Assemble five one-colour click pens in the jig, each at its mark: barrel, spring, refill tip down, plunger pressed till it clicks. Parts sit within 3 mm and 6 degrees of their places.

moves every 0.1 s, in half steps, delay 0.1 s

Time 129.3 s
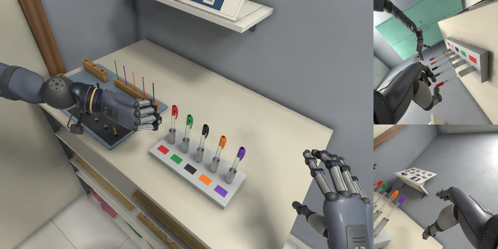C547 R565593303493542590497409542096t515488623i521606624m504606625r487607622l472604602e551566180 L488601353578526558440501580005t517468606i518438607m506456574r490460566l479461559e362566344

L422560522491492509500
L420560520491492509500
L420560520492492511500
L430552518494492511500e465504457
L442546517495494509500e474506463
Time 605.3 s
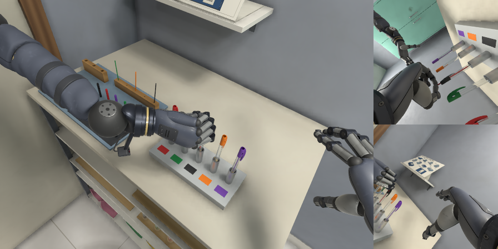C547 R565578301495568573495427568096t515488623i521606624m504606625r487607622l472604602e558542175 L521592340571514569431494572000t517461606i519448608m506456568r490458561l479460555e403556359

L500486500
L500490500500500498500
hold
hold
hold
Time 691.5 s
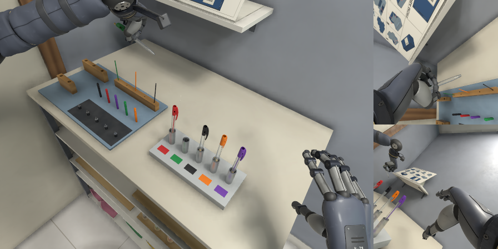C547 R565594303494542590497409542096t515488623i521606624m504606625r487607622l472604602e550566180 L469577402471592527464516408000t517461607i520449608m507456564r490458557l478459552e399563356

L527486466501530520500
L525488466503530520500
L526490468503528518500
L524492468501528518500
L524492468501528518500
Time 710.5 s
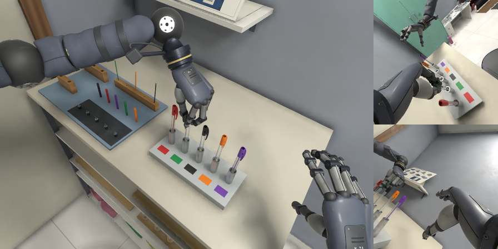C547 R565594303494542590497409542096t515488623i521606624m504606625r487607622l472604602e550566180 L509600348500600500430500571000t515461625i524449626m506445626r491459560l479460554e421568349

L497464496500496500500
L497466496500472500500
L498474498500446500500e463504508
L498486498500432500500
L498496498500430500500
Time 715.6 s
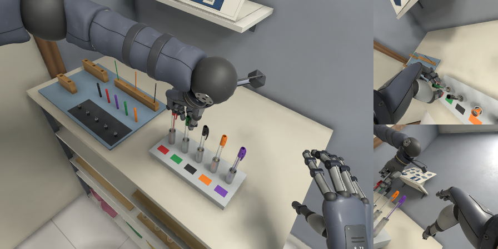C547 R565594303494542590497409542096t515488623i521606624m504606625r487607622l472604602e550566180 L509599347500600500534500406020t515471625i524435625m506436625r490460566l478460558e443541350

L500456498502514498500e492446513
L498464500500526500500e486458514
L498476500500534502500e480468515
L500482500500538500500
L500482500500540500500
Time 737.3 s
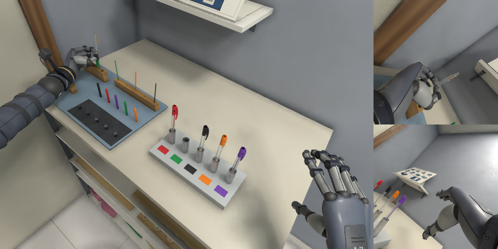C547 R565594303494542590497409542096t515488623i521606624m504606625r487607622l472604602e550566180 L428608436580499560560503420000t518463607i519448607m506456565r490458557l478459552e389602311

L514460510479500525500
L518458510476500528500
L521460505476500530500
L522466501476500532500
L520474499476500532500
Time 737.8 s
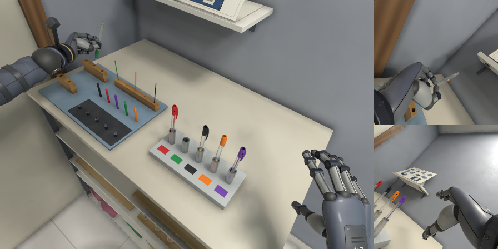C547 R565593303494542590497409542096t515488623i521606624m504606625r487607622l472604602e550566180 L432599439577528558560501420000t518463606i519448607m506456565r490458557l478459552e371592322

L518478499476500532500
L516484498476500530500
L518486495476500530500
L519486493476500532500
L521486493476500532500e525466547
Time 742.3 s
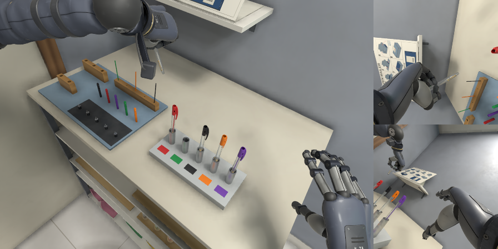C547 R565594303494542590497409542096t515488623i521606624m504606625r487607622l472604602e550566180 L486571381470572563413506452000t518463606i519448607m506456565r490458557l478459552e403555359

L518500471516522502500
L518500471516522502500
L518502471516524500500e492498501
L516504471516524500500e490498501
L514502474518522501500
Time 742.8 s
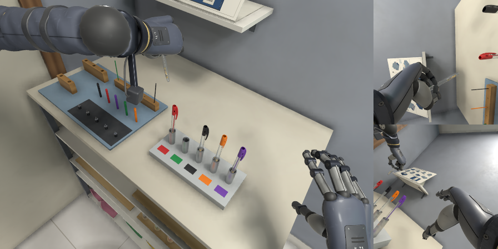C547 R565594303494542590497409542096t515488623i521606624m504606625r487607622l472604602e550566180 L492570374486561578404512473000t518463606i519448607m506456565r490458557l478459552e402556359

L516502473516524502500
L516504473516524500500
L516504473516522500500
L517504475516522502500
L517502475516524502500
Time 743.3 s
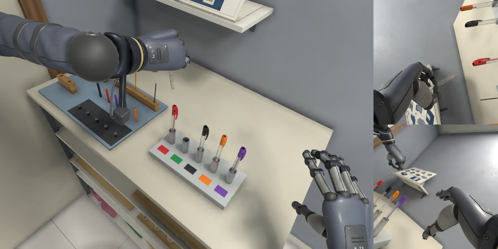C547 R565594303494542590497409542096t515488623i521606624m504606625r487607622l472604602e550566180 L497571366505546589401513498000t518463606i519448607m506456565r490458557l478459552e399557359

L515504476516524500500
L515504476516522500500
L515504476516522502500
L517504475516522502500
L517502475514522500500e492492503
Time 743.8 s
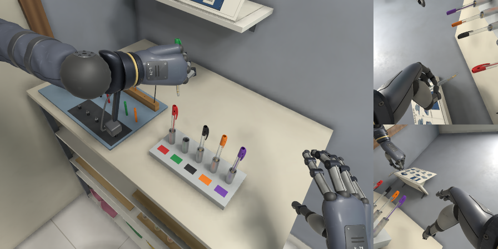C547 R565594303494542590497409542096t515488623i521606624m504606625r487607622l472604602e550566180 L502571360524532592403511521000t518463606i519448607m506456565r490458557l478459552e396558358

L515504476514522500500
L515502478516522500500
L513504480514522502500
L508502487508514501500
hold
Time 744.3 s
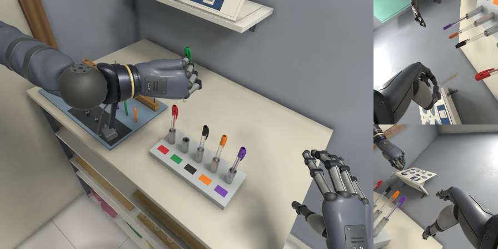C547 R565594303494542590497409542096t515488623i521606624m504606625r487607622l472604602e550566180 L507572354541520589409506541000t518463606i519448607m506456565r490458557l478459552e395556359

hold
L500500500500500500500
L500500500502502500500
L503504493506508501500
L506506489512516500500
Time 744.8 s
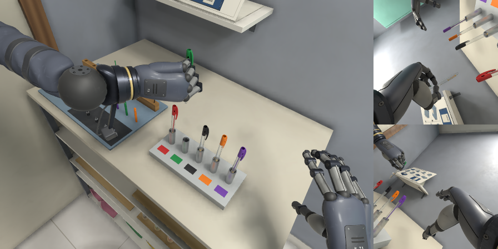C547 R565594303494542590497409542096t515488623i521606624m504606625r487607622l472604602e550566180 L507572353543519588410506543000t518463606i519448607m506456565r490458557l478459552e394556359

L510510486514520502500
L508520487514520502500
L510550486506512501500
L510586486499506504500e507542481
L508598489e509544478
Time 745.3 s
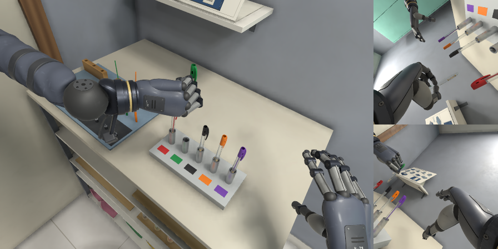C547 R565594303494542590497409542096t515488623i521606624m504606625r487607622l472604602e550566180 L510580349555512583417500555000t518463606i519448607m506456565r490458557l478459552e392558358

L503590495498500502500e505540479
L500568498496500503500
L498544500
L500520500
hold
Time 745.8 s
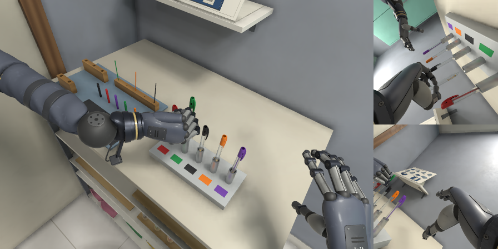C547 R565594303494542590497409542096t515488623i521606624m504606625r487607622l472604602e550566180 L511598348555515582417499556000t518463606i519448607m506456565r490458557l478459552e393568353

L500500500
hold
L498502500
L496514499502500502500
L496528499
L498538498502500500500
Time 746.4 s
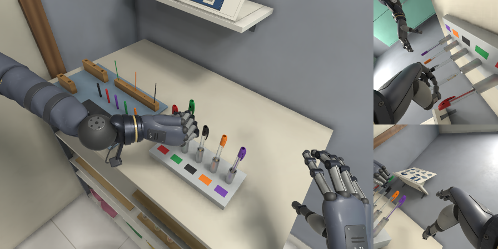C547 R565594303494542590497409542096t515488623i521606624m504606625r487607622l472604602e550566180 L510601348555514582417498556000t518463606i519448607m506456565r490458557l478459552e393570352

L498542498
L498538498
L500530500
L500522500502500502500
L500516498t501496497i500501500
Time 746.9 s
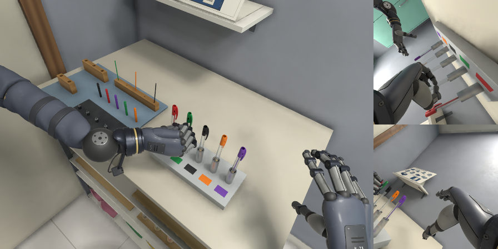C547 R565594303494542590497409542096t515488623i521606624m504606625r487607622l472604602e550566180 L510610348555514582417498556000t518463606i519448607m506456565r490458557l478459552e393574349

L500508498502500500500t500499499
L500504500t500501500i500499500
Lt500502500i500498500
Lt500504500i499496500
Lt500505500i499495500
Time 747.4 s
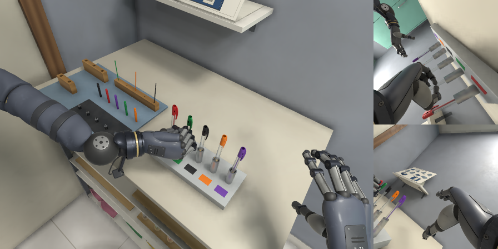C547 R565594303494542590497409542096t515488623i521606624m504606625r487607622l472604602e550566180 L510612348555513583417497556000t518465606i519447607m506456565r490458557l478459552e393575348

Li499490501m500501503r500501504l500502502
Lm500502504l501502503
Lm500500506l501501506
Li500499500m500500506r500500502
Lr500500502l500500503
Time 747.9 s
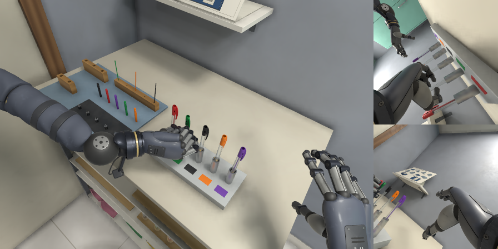C547 R565594303494542590497409542096t515488623i521606624m504606625r487607622l472604602e550566180 L510612348555513583417497556007t518469606i518437608m506457570r490459561l479461557e393575348

Lm500500503r500500502l500500502
Lr500500502
Lr500500502
Lr500500502
L498500498
L492500489e500496502
L487498478
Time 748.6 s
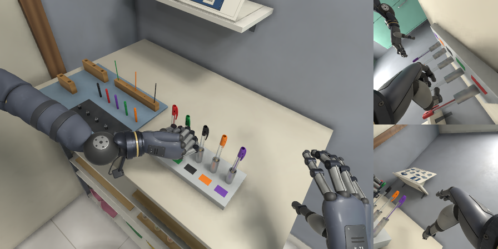C547 R565594303494542590497409542096t515488623i521606624m504606625r487607622l472604602e550566180 L510612348555513583417497556007t518469606i518437608m506457574r490459565l479461560e393575348

L477492465
L471484456
L479452469
L492422489e497470523
L500416500
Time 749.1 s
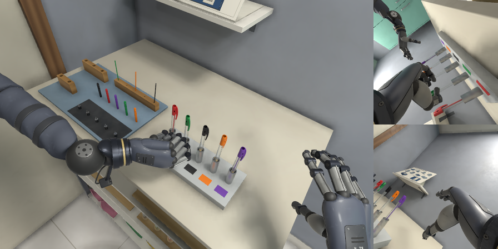C547 R565594303494542590497409542096t515488623i521606624m504606625r487607622l472604602e550566180 L505607339555513582417497556007t518469606i518437608m506457574r490459566l479461560e390575348

L502428500
L500446500
L500462500
L500482500
L500494500
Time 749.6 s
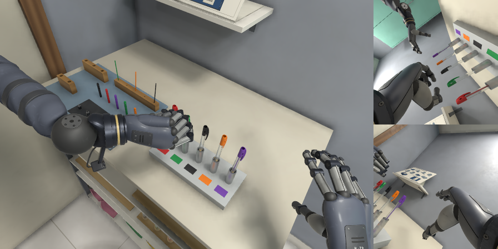C547 R565594303494542590497409542096t515488623i521606624m504606625r487607622l472604602e550566180 L505590339555513582417497556007t518469606i518437608m506457574r490459566l479461560e390568353

hold
hold
R500490500494500499500
R500480498488500500500
R500464498482500499500
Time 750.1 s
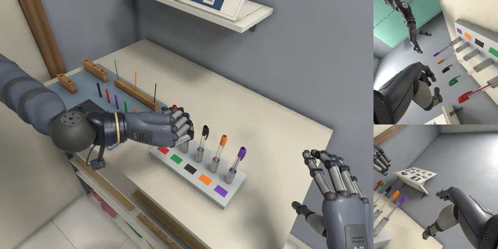C547 R565592303494545589496411545096t515488623i521606624m504606625r487607622l472604602e552563179 L505589339555513583417497556007t518469606i518437608m506457574r490459566l479461560e390567353

R500452498473500498500
R499444496469500496500
R497448496471500498500
R499460496478500499500
R502474498486500498500
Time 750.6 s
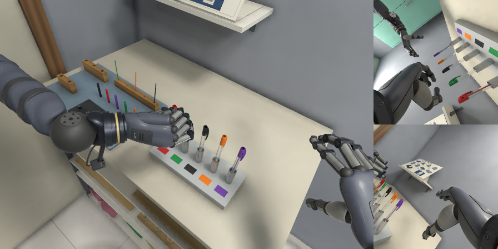C547 R565582302495563577495423563096t515488623i521606624m504606625r487607622l472604602e557548176 L505589339555513583417497556007t518469606i518437608m506457574r490459566l479461560e390567353

R502486498494500499500
R500496500498500500500
hold
hold
L494500515500498500500
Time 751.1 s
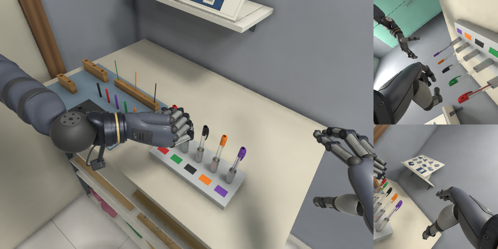C547 R565579301495569573495427568096t515488623i521606624m504606625r487607622l472604602e558542175 L505589339555513583417497556007t518469606i518437608m506457574r490459566l479461560e390567353

L489500532500494500500t500497499i500503499m500500499l500500499
L480502556498490500500t500499500i499500500m500499500l501500500e473480508
L471502577498488500500t500497499i500502499m500500499l500500499e465474507
L465504594496486501500t500500501i500500501m500500501l501500500e456472506
L462504601496484501500e456474504
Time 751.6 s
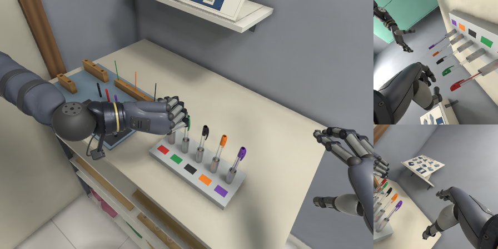C547 R565579301495568573495427568096t515488623i521606624m504606625r487607622l472604602e558542175 L500590353549514586413497549004t518467606i518438607m507457573r490459566l479461559e383562355

L461510603496482499500e462478502
L463518603496482499500
L464532598496484501500
L465542592498484500500
L468548584498486500500r500501500
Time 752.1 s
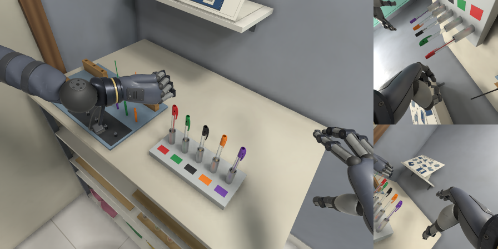C547 R565579301495568573495427568096t515488623i521606624m504606625r487607622l472604602e558542175 L490594378536517592407499537005t518467607i518438608m507457574r490459566l479461559e375559354

L472546573498488500500
L480534554498492500500e502504498
L487522534498494500500
L494510517
L499504504
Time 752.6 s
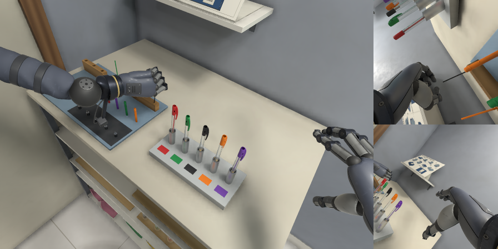C547 R565579302495568573495427568096t515488623i521606624m504606625r487607622l472604602e558542175 L483604396527519594404499527005t518467607i518438608m507457574r490460566l479461559e374561353

hold
hold
L504508501500500498500
L510516503
L508520501
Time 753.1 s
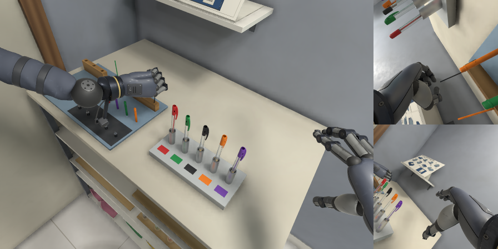C547 R565579301495568573495427568096t515488623i521606624m504606625r487607622l472604602e558542175 L484606396527519594404500527005t518467607i518438608m507457574r490460566l479461559e375562353

L504520499
L500512500
hold
L500500500
Lt500496500i501505500
L500500500
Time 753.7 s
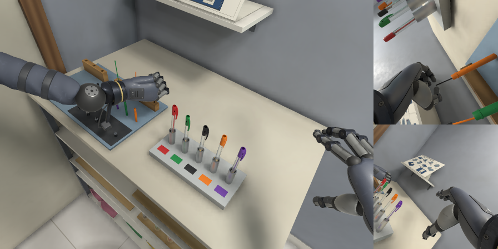C547 R565579301495568573495427568096t515488623i521606624m504606625r487607622l472604602e558542175 L485609396527519594404500527005t518467607i518438608m507457574r490460566l479461559e377564352

Lt500496500i501506500
Li500506500
Li500505499
Lt500498499i500504499
Lt500498499
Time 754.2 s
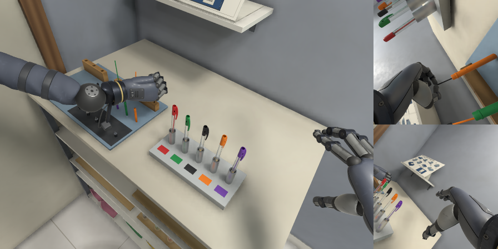C547 R565579301495568573495427568096t515488623i521606624m504606625r487607622l472604602e558542175 L485609396527519594404500527000t518463607i519447608m507457574r490460566l479461559e376564352

Lt500496500
Lt500496500
Lt500499499i500502499m500500499
Lm500500497r500499498l500500498
hold
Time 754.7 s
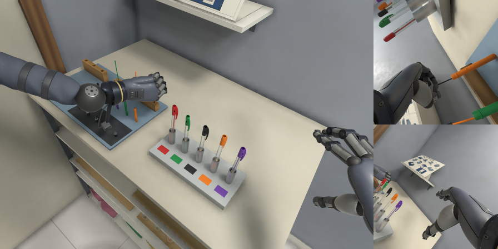C547 R565579301495568573495427568096t515488623i521606624m504606625r487607622l472604602e558542175 L485609396527519594404500527000t518461607i519448608m507457574r490460566l479461559e376564352

L498498500t500498499i500503498m500500497r500500497l500500498
L496492499r500500498l500500498
L498476498
L502460498
L506448497
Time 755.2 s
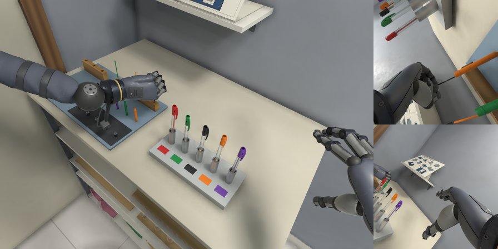C547 R565579302495568573495427568096t515488623i521606624m504606625r487607622l472604602e558542175 L484606396527519594404500527000t518461606i519448608m507457570r490460562l479461556e375562353

L509442493500502500500
L519440475500508500500e498468514
L527442452502516500500e500468514
L531440437502520500500
L534436432500522502500
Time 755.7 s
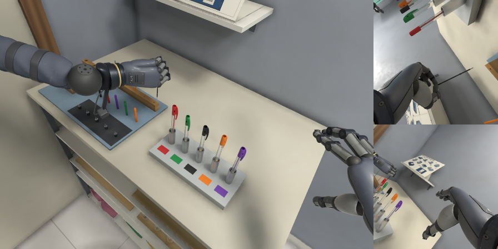C547 R565579302495568573495427568096t515488623i521606624m504606625r487607622l472604602e558542175 L489590389534518592406500535000t518461606i519448608m507457570r490460562l479461556e374554356

L536434430500522502500
L536434430500524500500
L536436430500524500500
L538436432502522500500
L540446427502524500500e531466518
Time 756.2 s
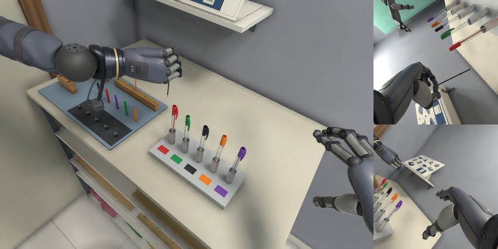C547 R565579301495568573495427568096t515488623i521606624m504606625r487607622l472604602e558542175 L499574371551518584414499552000t518461606i519448608m507457570r490460562l479461556e377548359

L540458425500524502500
L538476428500524502500
L535494434500522500500
L524508454500516500500
L514514474500510500500
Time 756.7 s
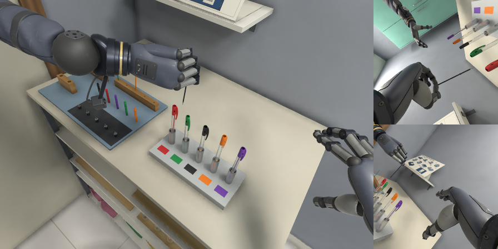C547 R565579301495568573495427568096t515488623i521606624m504606625r487607622l472604602e558542175 L509566352567518572427498569000t518461606i519448608m507457570r490460562l479461556e386542362

L504512489
hold
hold
hold
L498500498501500496500
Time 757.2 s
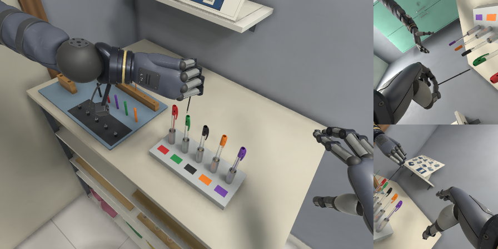C547 R565579301495568573495427568096t515488623i521606624m504606625r487607622l472604602e558542175 L511568348570518569430498572000t518461606i519448608m507457570r490460562l479461556e388544362

L495502497501500492500
L493506493501500490500
L491508493502500488500
L493524497
L498540500
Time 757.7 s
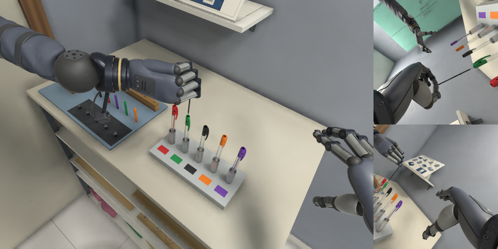C547 R565579301495568573495427568096t515488623i521606624m504606625r487607622l472604602e558542175 L510569347572511569431503572000t518461606i519448608m507457570r490460562l479461556e385551360

L500556502
L502568502
L502570502e497548476
L500566502e497544476
L500550500e497536478
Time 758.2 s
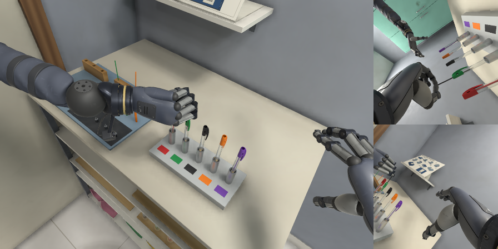C547 R565579301495568573495427568096t515488623i521606624m504606625r487607622l472604602e558542175 L510585347572511569431503572000t518461606i519448608m507457570r490460562l479461556e384563355

L500534500e498524484
L500516502
hold
hold
hold
L498504498
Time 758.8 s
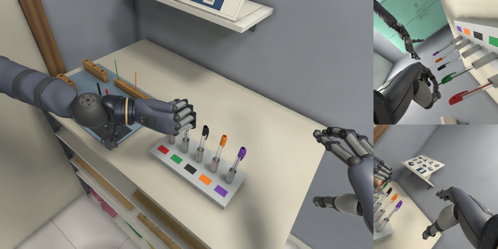C547 R565579301495568573495427568096t515488623i521606624m504606625r487607622l472604602e558542175 L510591348572511569431503572000t518461606i519448608m507457570r490460562l479461556e383568351

L498510498
L500510500
L502508500
L500508500
L500506500
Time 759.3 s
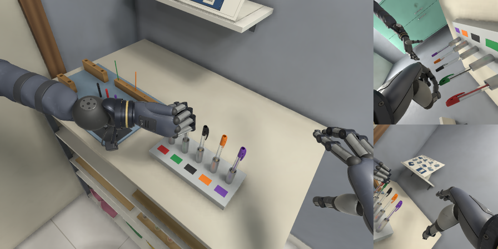C547 R565579301495568573495427568096t515488623i521606624m504606625r487607622l472604602e558542175 L510593347572511569431503572000t518461606i519448608m507457570r490460562l479461556e383570350

L500504500
hold
L500500500498500500500
hold
L500498500496500501500
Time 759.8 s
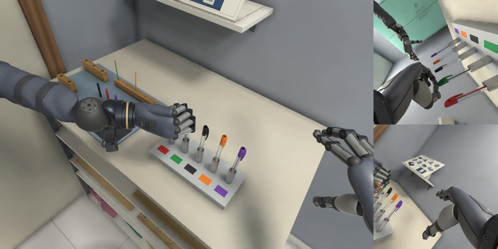C547 R565579301495568573495427568096t515488623i521606624m504606625r487607622l472604602e558542175 L510594347572512569431503572000t518461606i519448608m507457570r490460562l479461556e383570350

L500500500496500499500
L500500500496500499500
hold
hold
hold
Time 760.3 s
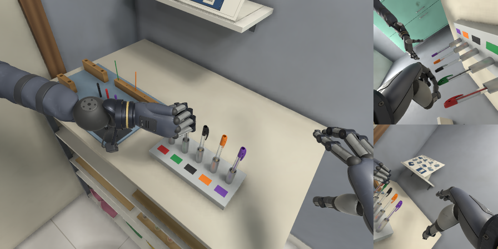C547 R565579301495568573495427568096t515488623i521606624m504606625r487607622l472604602e558542175 L510594347572513568431506572000t518461606i519448608m507457570r490460562l479461556e383571349

hold
L500498500
L500494500
L500492500
L500492500
L500490500
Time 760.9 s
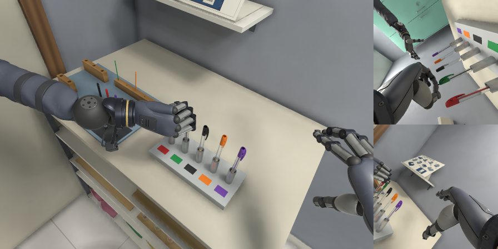C547 R565579301495568573495427568096t515488623i521606624m504606625r487607622l472604602e558542175 L510593347572513568431506572000t518461606i519448608m507457570r490460562l479461556e383570350

L500488500
L500486500
L498486500502500500500
L498490500
hold
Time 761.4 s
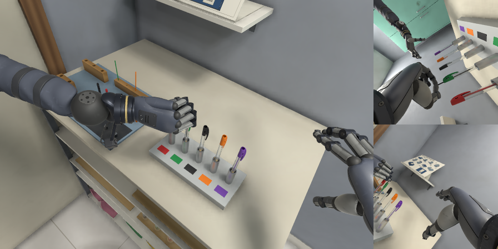C547 R565579301495568573495427568096t515488623i521606624m504606625r487607622l472604602e558542175 L510590347572513568431505572000t518461606i519448608m507457570r490460562l479461556e383568351

hold
hold
L502508500500500502500
L502516500
L502518500
L500516500
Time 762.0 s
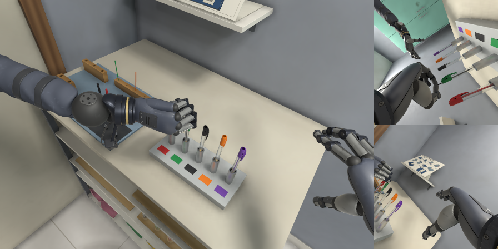C547 R565579301495568573495427568096t515488623i521606624m504606625r487607622l472604602e558542175 L511592347572513569430504572000t518461606i519448608m507457570r490460562l479461556e384568351

L500510500
L500508500
hold
L500502500498500500500
hold
